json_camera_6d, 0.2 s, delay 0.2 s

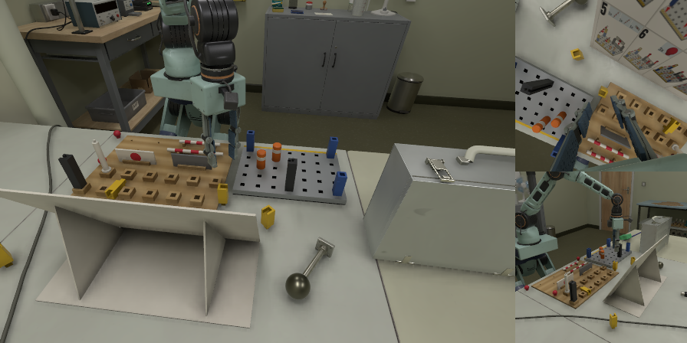R -83 -42 630, -3 78 62, -79 36 -49, 45. Base. Camera 533, 3 -78 -63
{"arm": {"position": [-0.083, -0.042, 0.630], "rotation": [0.610, 0.508, -0.608, -0.792, 0.361, -0.492], "gripper": 0.045}, "base": [0.000, 0.000, 0.000]}

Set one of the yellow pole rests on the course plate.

{"arm": {"position": [-0.085, -0.027, 0.642], "rotation": [0.885, 0.309, -0.348, -0.465, 0.540, -0.702], "gripper": 0.045}, "base": [0.000, 0.000, 0.000]}
